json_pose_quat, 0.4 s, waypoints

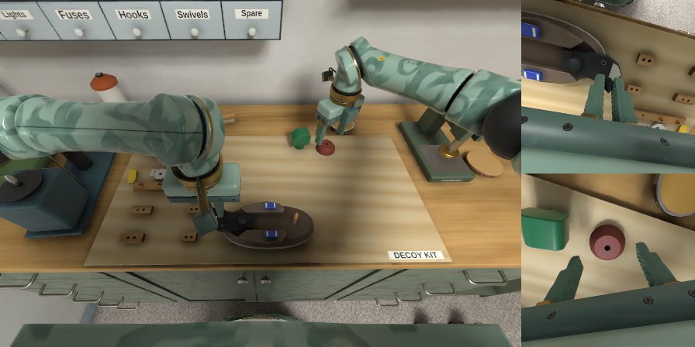R 590 -198 66, 1 -1 -100, 51 -86 1, 71. L 324 89 124, 1 1 -100, -2 100 1, 11. Base. Head 0 54. Camera 131 0 510, 59 0 -81, 0 -100 0
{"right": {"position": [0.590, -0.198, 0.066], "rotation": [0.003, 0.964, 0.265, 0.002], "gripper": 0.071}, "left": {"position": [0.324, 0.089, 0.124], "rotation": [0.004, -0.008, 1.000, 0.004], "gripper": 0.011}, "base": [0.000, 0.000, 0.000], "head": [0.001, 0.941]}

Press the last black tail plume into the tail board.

{"left": {"position": [0.316, 0.081, 0.107], "rotation": [0.005, 0.024, 1.000, 0.004], "gripper": 0.000}, "head": [0.003, 0.942]}
